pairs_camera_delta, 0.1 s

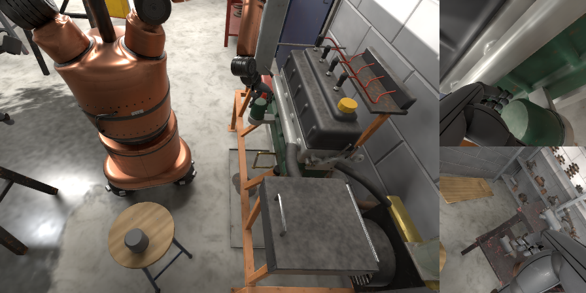R -401 -12 384, -5 61 79, 23 78 -59, 81, tips 13 -10 103, 18 89 104, 3 90 105, -11 90 102. L 177 -188 921, -5 61 79, -93 27 -27, 81, tips 13 9 103, 17 -88 104, 3 -88 105, -11 -89 102. Camera 1303, 5 -61 -79

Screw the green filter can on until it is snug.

R: position x=+0 y=+0 z=+0 | L: position x=+1 y=+1 z=+0 rotation rx=+1.3 ry=-13.4 rz=-17.4 thumb thumb_x=+0 thumb_y=-3 thumb_z=+0 index index_x=+0 index_y=+1 index_z=+1 middle middle_x=+0 middle_y=+2 middle_z=+0 ring ring_x=+0 ring_y=+2 ring_z=+0
